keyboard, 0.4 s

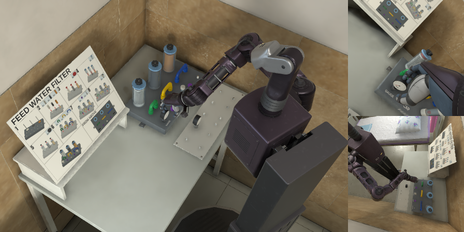R 73 1365 1035, -3 100 3, -86 -4 51, 34, tips 12 15 105, 20 63 104, 5 62 104, -8 34 55, -18 33 50. Base. Camera 1475, 5 80 60, 100 -7 0

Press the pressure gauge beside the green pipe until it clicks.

> a9 r18 w5 i1 j2 z2 index 0 1 1 middle 1 2 1
